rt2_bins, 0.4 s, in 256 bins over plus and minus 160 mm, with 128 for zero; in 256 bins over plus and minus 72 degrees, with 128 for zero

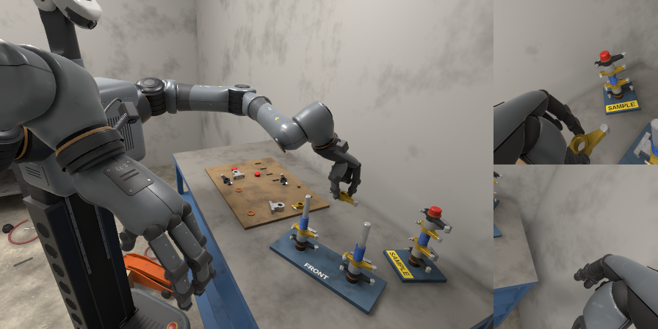R 548 -258 332, 0 0 -100, 100 0 0, 96, tips 17 -13 122, 29 106 123, 6 107 125, -18 107 121. L 715 221 214, 8 -12 -99, -58 -81 5, 10, tips 16 -29 123, 25 -65 125, 6 -45 63, -13 -42 57. Base. Camera 743 -440 586, -38 81 -44, 90 44 3

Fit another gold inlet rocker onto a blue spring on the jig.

0 128 129 128 128 128 128 0 128 128 128 128 128 128 128 128 128 128 128 128 158 88 141 128 128 152 255 128 128 128 128 128 128 128 128 128 128 128 128 128 128 128
